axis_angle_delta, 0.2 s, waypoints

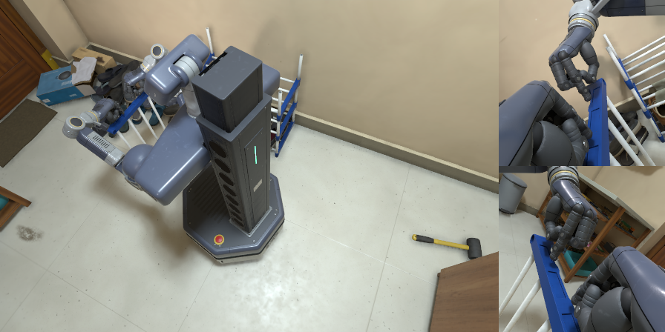R 568 -38 598, 8 44 -89, 34 83 44, 0, tips 22 44 81, 17 48 124, 6 43 75, -10 40 66, -23 38 60. L 545 55 597, 8 -44 -90, -34 83 -44, 0, tips 21 -44 80, 17 -48 125, 6 -44 74, -10 -40 66, -23 -39 60. Base. Camera -450 321 1586, 33 -35 -88, -79 -62 -5

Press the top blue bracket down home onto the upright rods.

right position: -0.5 -0.1 0.0; rotation: 0.04 0.13 -0.99 0.5; thumb: 0.1 0.0 0.0; index: 0.0 0.0 0.0; middle: 0.0 0.0 0.0; ring: 0.0 0.0 0.0; little: 0.0 0.0 0.0
left position: -0.4 -0.1 -0.1; rotation: 0.04 0.15 -0.99 0.5; thumb: 0.0 0.0 -0.1; index: 0.0 0.1 0.0; middle: 0.0 0.0 0.1; ring: 0.0 0.0 0.0; little: 0.1 0.1 0.1
base: 0.4 -0.2 0.4
